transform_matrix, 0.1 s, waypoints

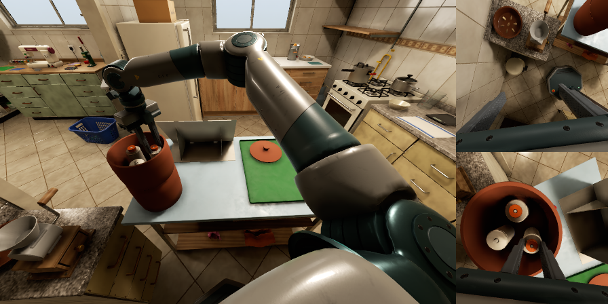R 663 -20 292, 0 0 -100, 49 -87 0, 36. L 366 484 500, 0 0 -100, 0 -100 0, 128. Base. Head -31 43. Camera 126 -40 687, 63 -38 -68, -51 -86 0
right matrix: 0.871 0.491 -0.002 0.663 0.491 -0.871 -0.003 -0.020 -0.003 0.002 -1.000 0.292; gripper: 0.036
left matrix: 1.000 0.001 -0.001 0.366 0.001 -1.000 -0.002 0.484 -0.001 0.002 -1.000 0.500; gripper: 0.128
base: 0.000 0.000 0.000
head: -0.538 0.752

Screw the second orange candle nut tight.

right matrix: -0.021 1.000 -0.001 0.662 1.000 0.021 0.001 -0.020 0.001 -0.001 -1.000 0.292
left matrix: 1.000 0.002 0.000 0.366 0.002 -1.000 0.000 0.483 0.000 0.000 -1.000 0.500
head: -0.533 0.750
